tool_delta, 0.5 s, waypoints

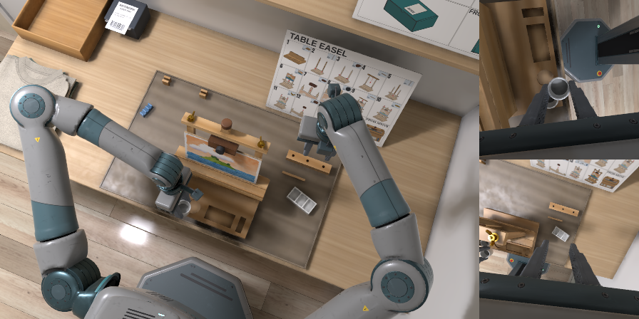R 197 1089 336, 0 100 0, 97 0 -24, 44. L -173 1342 242, 5 98 -19, -37 -16 -91, 42. Camera 1455, 0 96 28, 100 0 0

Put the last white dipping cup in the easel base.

R500499500 L512470531518516502490
